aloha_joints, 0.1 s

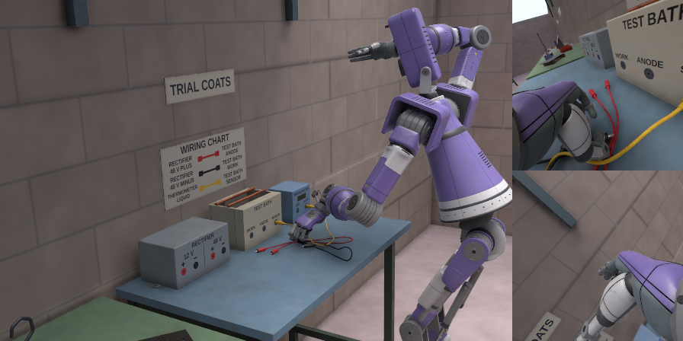R joints 35 142 46 135 -97 56 -1, 389 -89 681, 77 61 -16, 61 -79 -6, 96, tips 15 -12 123, 21 106 124, 4 106 125, -13 107 122. L joints 41 33 -50 101 -12 -104 127, 464 263 14, 34 11 -94, -16 -97 -17, 13, tips 17 -27 106, 18 -67 107, 6 -43 74, -10 -40 66. Torso joints 467. Base. Camera -595 2048 784, 55 -80 -23, -83 -56 -5
[0.717, 0.577, -0.872, 1.771, -0.213, -1.811, 2.221, 0.14, 0.017, -0.027, 0.106, 0.018, -0.067, 0.107, 0.006, -0.043, 0.074, -0.010, -0.040, 0.066, 0.614, 2.478, 0.810, 2.353, -1.694, 0.979, -0.022, 1.00, 0.015, -0.012, 0.123, 0.021, 0.106, 0.124, 0.004, 0.106, 0.125, -0.013, 0.107, 0.122, 0.467, 0.000, 0.000, 0.000]

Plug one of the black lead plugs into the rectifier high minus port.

[0.747, 0.542, -0.864, 1.742, -0.184, -1.881, 2.175, 0.14, 0.017, -0.026, 0.107, 0.018, -0.067, 0.107, 0.006, -0.043, 0.074, -0.010, -0.040, 0.065, 0.615, 2.478, 0.810, 2.353, -1.693, 0.979, -0.022, 1.00, 0.015, -0.012, 0.123, 0.021, 0.106, 0.124, 0.004, 0.106, 0.125, -0.013, 0.107, 0.122, 0.467, 0.000, 0.000, 0.000]
